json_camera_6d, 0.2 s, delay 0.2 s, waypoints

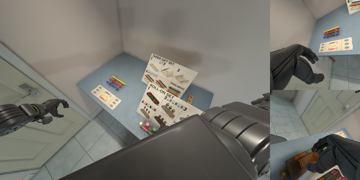R 177 302 599, 1 58 82, -99 -11 9, 33, tips 12 17 105, 20 62 105, 5 62 105, -8 33 55, -18 33 50. L -365 107 461, 0 58 82, 5 82 -58, 36, tips 13 -15 104, 20 -63 105, 6 -63 105, -8 -34 55, -18 -32 50. Base. Camera 759, 0 -58 -82
{"right": {"position": [0.177, 0.302, 0.599], "rotation": [-0.148, 0.809, -0.569, -0.989, -0.114, 0.094], "gripper": 0.033, "thumb": [0.012, 0.017, 0.105], "index": [0.020, 0.062, 0.105], "middle": [0.005, 0.062, 0.105], "ring": [-0.008, 0.033, 0.055], "little": [-0.018, 0.033, 0.050]}, "left": {"position": [-0.365, 0.107, 0.461], "rotation": [0.999, -0.042, 0.031, 0.052, 0.816, -0.575], "gripper": 0.036, "thumb": [0.013, -0.015, 0.104], "index": [0.020, -0.063, 0.105], "middle": [0.006, -0.063, 0.105], "ring": [-0.008, -0.034, 0.055], "little": [-0.018, -0.032, 0.050]}, "base": [0.000, 0.000, 0.000]}

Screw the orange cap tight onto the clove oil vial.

{"right": {"position": [0.177, 0.299, 0.599], "rotation": [0.325, 0.772, -0.546, -0.946, 0.265, -0.188], "gripper": 0.033, "thumb": [0.013, 0.016, 0.104], "index": [0.020, 0.062, 0.105], "middle": [0.006, 0.062, 0.106], "ring": [-0.008, 0.034, 0.055], "little": [-0.018, 0.033, 0.050]}, "left": {"position": [-0.365, 0.107, 0.461], "rotation": [0.999, -0.043, 0.033, 0.054, 0.816, -0.576], "gripper": 0.036, "thumb": [0.013, -0.015, 0.104], "index": [0.020, -0.064, 0.105], "middle": [0.006, -0.063, 0.105], "ring": [-0.008, -0.034, 0.054], "little": [-0.017, -0.032, 0.050]}, "base": [0.000, 0.000, 0.000]}
